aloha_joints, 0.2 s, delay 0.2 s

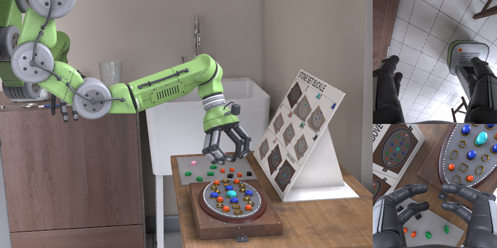R joints 14 -21 61 65 117 117 -65, 464 -395 74, 5 -42 -90, -99 -13 1, 21, tips 18 -18 131, 18 18 131, -18 19 131, -18 -19 131. L joints 49 -36 63 87 62 -150 102, 277 426 87, 0 0 -100, 0 -100 0, 126, tips 18 74 147, 18 -74 147, -18 -74 147, -18 74 147. Torso joints 774. Base. Camera -367 -1688 541, 46 86 -23, 87 -48 -4
[0.860, -0.633, 1.091, 1.523, 1.075, -2.616, 1.787, 1.00, 0.018, 0.074, 0.147, 0.018, -0.074, 0.147, -0.018, -0.074, 0.147, -0.018, 0.074, 0.147, 0.240, -0.363, 1.066, 1.129, 2.049, 2.034, -1.128, 0.16, 0.018, -0.018, 0.131, 0.018, 0.018, 0.131, -0.018, 0.019, 0.131, -0.018, -0.019, 0.131, 0.774, 0.000, 0.000, 0.000]

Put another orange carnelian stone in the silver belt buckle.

[0.862, -0.634, 1.091, 1.524, 1.077, -2.616, 1.786, 1.00, 0.018, 0.074, 0.147, 0.018, -0.074, 0.147, -0.018, -0.074, 0.147, -0.018, 0.074, 0.147, 0.047, -0.221, 0.971, 1.035, 2.102, 1.956, -1.091, 0.17, 0.018, -0.019, 0.132, 0.018, 0.019, 0.131, -0.018, 0.019, 0.131, -0.018, -0.019, 0.131, 0.774, 0.000, 0.000, 0.000]
